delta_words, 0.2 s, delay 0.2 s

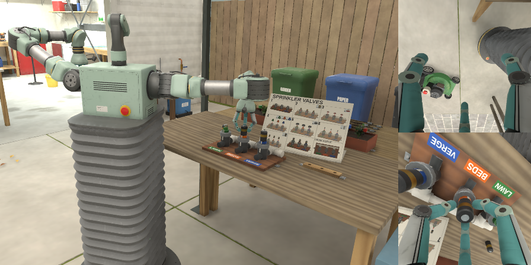R 231 505 1554, -1 100 0, -74 0 67, 36, tips 0 -26 146, 23 12 146, -21 14 146. L -638 331 1808, 0 100 0, 97 0 -23, 142, tips 0 82 147, 71 -41 147, -71 -41 147. Base. Camera 644, 1 32 95, 100 -2 0

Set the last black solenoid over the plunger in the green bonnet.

R left 1 up 27 away 3 ccw 3 open 14t500493501i506505500m493503501 L right 0 B500500500
